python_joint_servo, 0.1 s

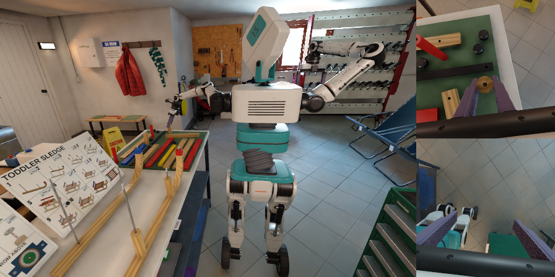R joints -2 131 33 110 -41 97 -143, 320 -300 366, 0 0 -100, 0 -100 0, 128. L joints 97 16 114 58 -122 -49 27, 465 712 72, 0 42 -91, 100 -1 0, 31. Torso joints 388. Base. Camera -974 122 602, 90 16 -40, 16 -99 -4
right.servo_j([-0.041, 2.288, 0.573, 1.928, -0.719, 1.691, -2.496])
right.gripper.move(0.128)
left.servo_j([1.699, 0.272, 1.994, 1.013, -2.132, -0.858, 0.463])
left.gripper.move(0.031)
torso.move(0.388)
base.move(0.000, 0.000, 0.000)

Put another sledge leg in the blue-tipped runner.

right.servo_j([-0.039, 2.286, 0.572, 1.929, -0.720, 1.692, -2.496])
left.servo_j([1.730, 0.261, 1.969, 1.028, -2.135, -0.884, 0.452])
left.gripper.move(0.000)
